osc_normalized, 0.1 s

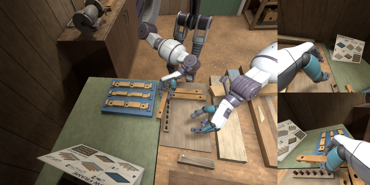R 647 123 114, 69 16 -71, 21 -98 -1, 10, tips 21 37 153, 23 80 154, 9 55 79. L 784 348 222, 28 -68 -68, -92 -39 2, 28, tips 22 -24 153, 22 -92 155, 9 -55 93. Camera 1134 376 892, -44 -42 -79, -55 82 -13

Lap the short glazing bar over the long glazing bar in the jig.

[-0.012, -0.143, 0.005, -0.002, -0.001, 0.027, 1.00, 0.000, 0.000, 0.000, 0.000, 0.000, 0.000, 0.000, 0.000, 0.000, 0.000, 0.001, 0.000, 0.000, 0.000, 0.000, 0.52, 0.000, 0.000, 0.000, 0.000, 0.000, 0.000, 0.000, 0.000, 0.000]
